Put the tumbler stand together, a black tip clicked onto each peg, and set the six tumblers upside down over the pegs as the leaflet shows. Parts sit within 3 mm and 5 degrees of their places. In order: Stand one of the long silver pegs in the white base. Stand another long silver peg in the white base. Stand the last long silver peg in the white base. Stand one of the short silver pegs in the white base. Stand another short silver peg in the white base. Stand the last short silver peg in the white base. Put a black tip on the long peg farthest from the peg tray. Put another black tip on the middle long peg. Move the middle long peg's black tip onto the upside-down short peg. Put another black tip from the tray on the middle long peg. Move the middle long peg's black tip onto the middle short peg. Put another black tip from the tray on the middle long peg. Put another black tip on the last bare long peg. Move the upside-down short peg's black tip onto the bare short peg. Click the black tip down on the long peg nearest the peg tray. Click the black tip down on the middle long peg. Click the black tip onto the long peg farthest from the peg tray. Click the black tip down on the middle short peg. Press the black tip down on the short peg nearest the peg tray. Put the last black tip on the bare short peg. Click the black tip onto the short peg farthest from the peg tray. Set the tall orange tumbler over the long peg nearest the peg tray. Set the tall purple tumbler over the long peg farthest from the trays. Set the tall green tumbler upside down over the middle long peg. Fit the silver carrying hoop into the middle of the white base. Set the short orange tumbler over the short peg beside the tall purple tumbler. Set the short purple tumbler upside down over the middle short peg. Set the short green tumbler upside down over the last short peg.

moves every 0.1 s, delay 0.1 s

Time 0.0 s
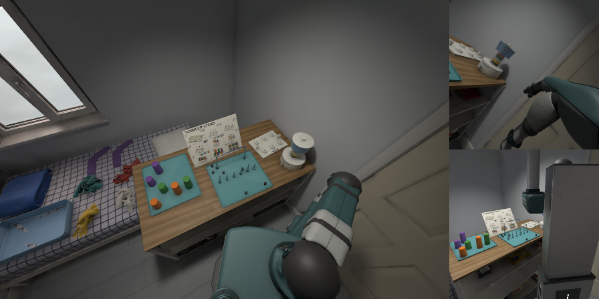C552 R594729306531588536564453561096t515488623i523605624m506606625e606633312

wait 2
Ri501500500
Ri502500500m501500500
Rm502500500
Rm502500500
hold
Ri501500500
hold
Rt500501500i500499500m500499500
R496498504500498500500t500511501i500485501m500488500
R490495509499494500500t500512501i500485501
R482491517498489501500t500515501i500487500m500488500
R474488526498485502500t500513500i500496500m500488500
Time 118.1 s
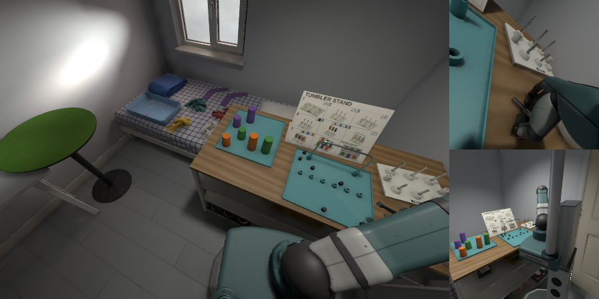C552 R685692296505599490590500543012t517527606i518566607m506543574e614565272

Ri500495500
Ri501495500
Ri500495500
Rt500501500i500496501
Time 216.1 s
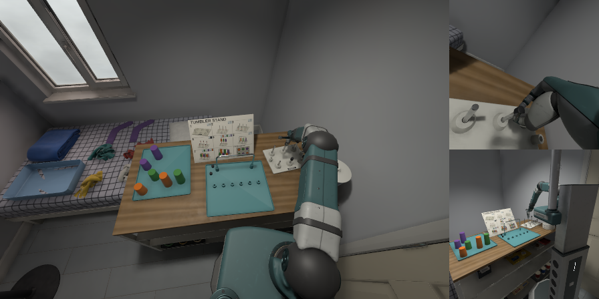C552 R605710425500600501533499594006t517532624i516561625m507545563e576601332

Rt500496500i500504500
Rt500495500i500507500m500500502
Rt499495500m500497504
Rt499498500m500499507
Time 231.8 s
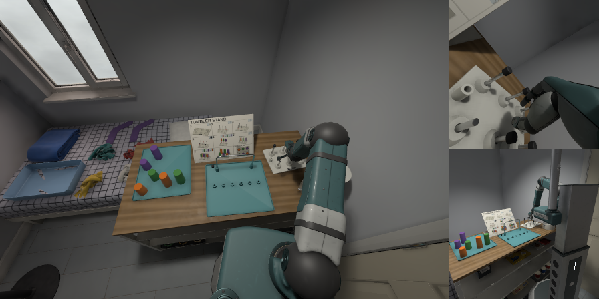C552 R607710406526596513511483598016t515525624i516568625m507543574e577588328

R531493494496514511500
R532497496496515511500
R533498497497515511500
R533500497497515510500
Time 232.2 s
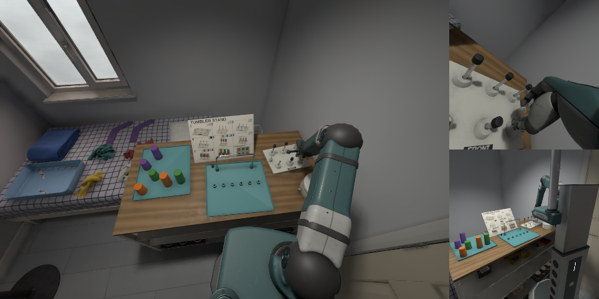C552 R617708404513599505531491595016t515525624i516568625m507543574e582587326

R533501496498514509500
R527501497498511507500
R520501498499507504500
R513501498499504502500
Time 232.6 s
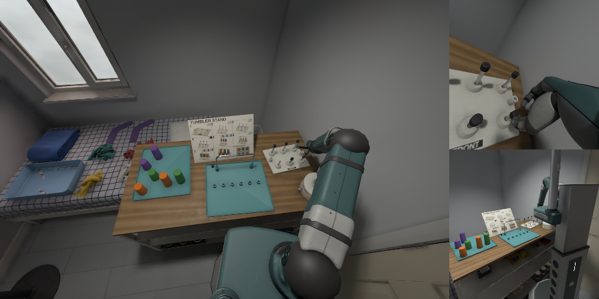C552 R630709403501600500549499587016t515525624i516568625m507543574e589592324

R507500499
R504500499500501500500
hold
hold
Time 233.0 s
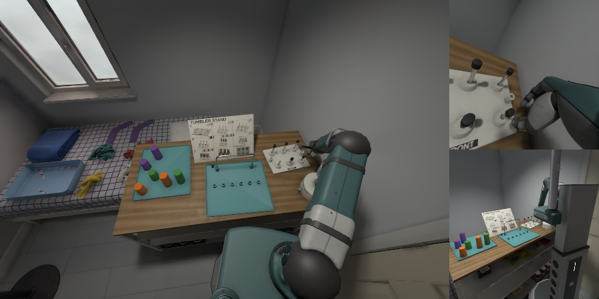C552 R632709402500600500551500586016t515525624i516568625m507543574e590592323

hold
R499508503500499500500
R498516506
R499520505
R500518503
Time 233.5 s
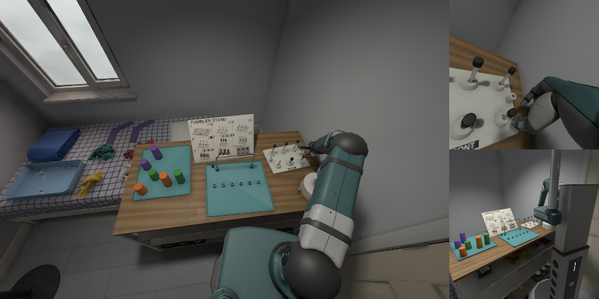C552 R631712404500600500550500586016t515525624i516568625m507543574e590596324

R500513500
R499508500
hold
R500501500
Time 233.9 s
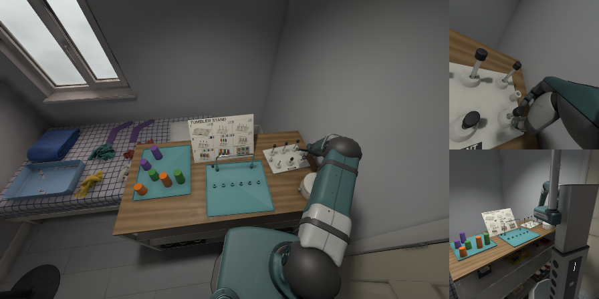C552 R631718404500600500550500586016t515525624i516568625m507543574e590601325

hold
hold
Rt500504500i500495500
hold
Ri500495500
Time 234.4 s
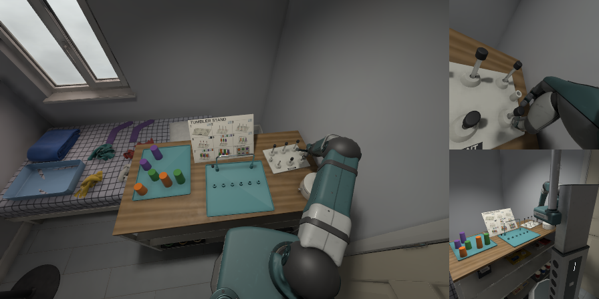C552 R631719404500600500550500586011t515528624i516565625m507543574e590601325

Rt500503500i500495500
Rt500503500i500495500
Ri500495500
Rt500499500i500498499
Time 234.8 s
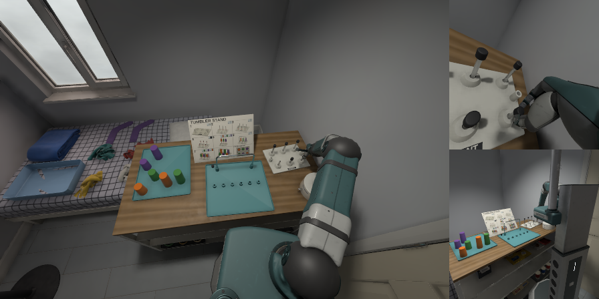C552 R631719404500600500550500586007t515530624i516561626m507543574e590601325

Rt500504499i501495498m500500499
Rt500508498i501492497m500500497
Rt501509498
R500499500t501509498m500500497
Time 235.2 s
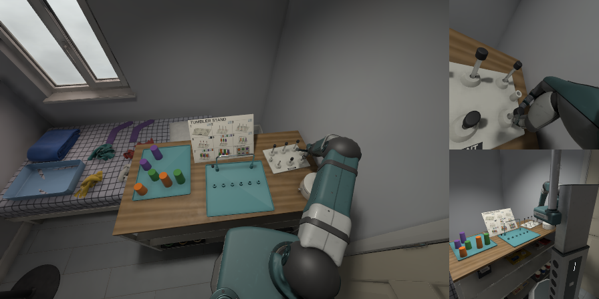C552 R631719404500600500550500586006t515530624i516559625m507544573e590601325

R500495500m500500497
R500492500i501492498m500500497
R500490500m500500497
R500490500
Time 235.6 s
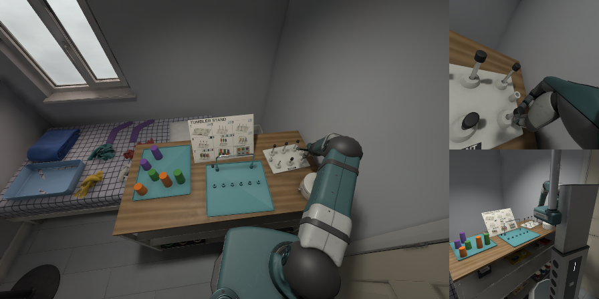C552 R631716404500600500550500586006t515531624i516559625m507544569e590600325

R500493500m500500497
R500496500
Rm500500497
R500499500
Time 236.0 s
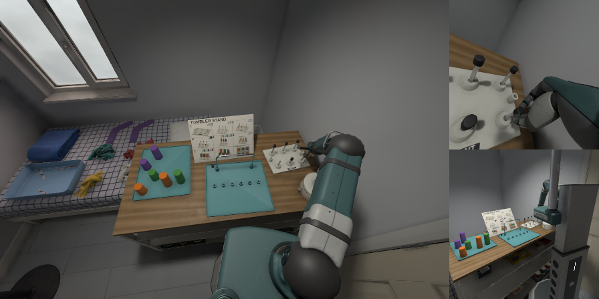C552 R631714404500600500550500586006t515531624i516559625m507544566e590597325

Rm500500497
hold
hold
R500501500m500501499
R500502500
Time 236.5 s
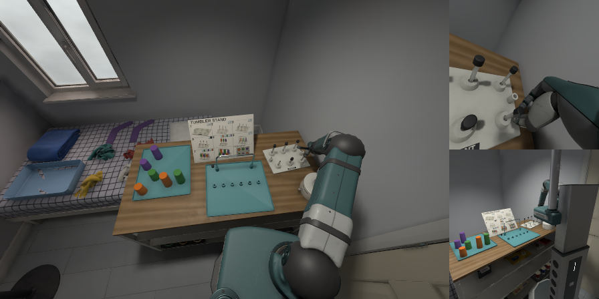C552 R631714404500600500550500586006t515531624i516559625m507544563e590597325

R500502500
hold
hold
hold
R500503500
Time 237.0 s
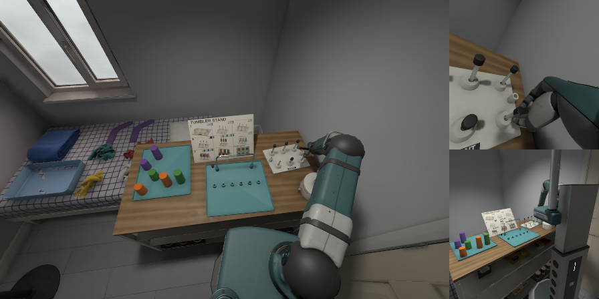C552 R631714404500600500550500586006t515531624i516559625m507545562e590598325

R500507501
R500508501
R500508500
R500506500
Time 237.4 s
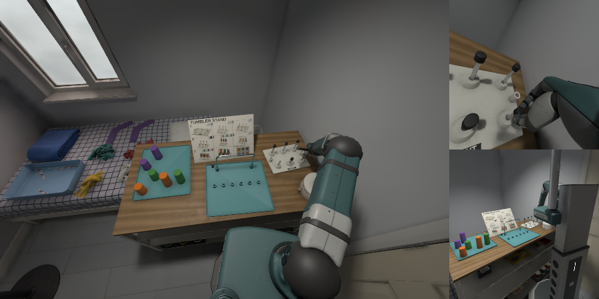C552 R631717404500600500550500587006t515531624i516559625m507545562e590600325

R500504500
R500502500
hold
hold
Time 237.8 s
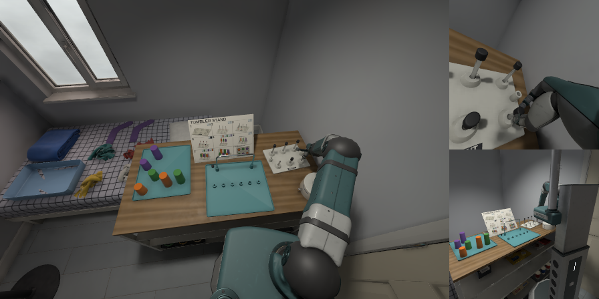C552 R631718404500600500550500587006t515531624i516559625m507545562e590601325

Rt501506498i501495498
Rt500502499i500498499
Rt500499500i500501500
Rt500497500i500503500
Rt500495500i500505500
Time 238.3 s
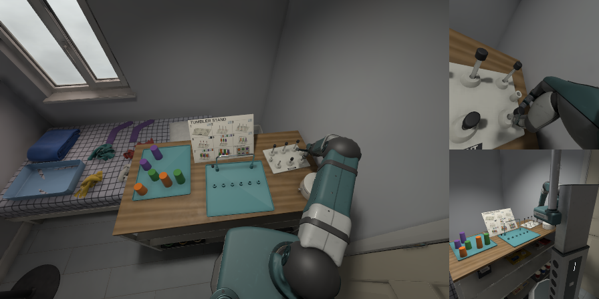C552 R631718404500600500550500587008t515530624i516561625m507545562e590602325

Rt500494500i500508500m500499505
Rt500498500i500506500m500499504
Rm499499509
R500499500m499499507
